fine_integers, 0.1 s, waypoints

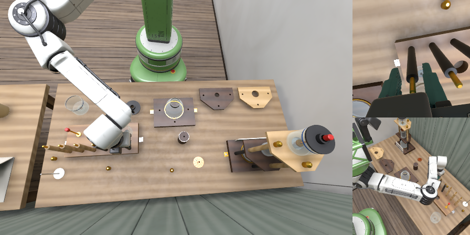R 876 -35 876, 0 0 -100, 13 -99 0, 36. Base. Camera 959 145 1541, -31 4 -95, -7 100 7
87571,-3507,87583,31344,2125,66,3624,0,0,0

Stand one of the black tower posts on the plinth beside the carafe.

87543,-3597,86440,31373,2222,49,24,32,1,-1
